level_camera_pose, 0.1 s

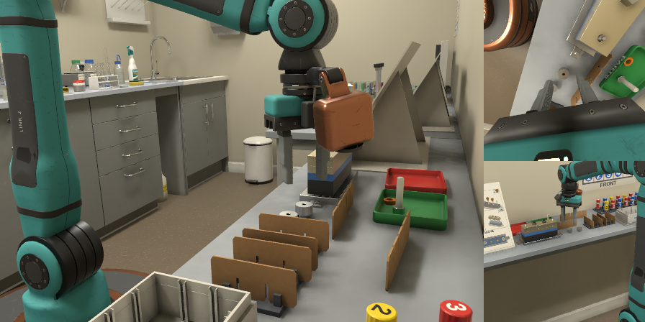R 90 174 614, 0 100 0, 96 0 27, 45. Camera 244, -1 24 97, 100 4 0
R522544404500600500596500527045

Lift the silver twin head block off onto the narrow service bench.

R528533414500600500600500505058
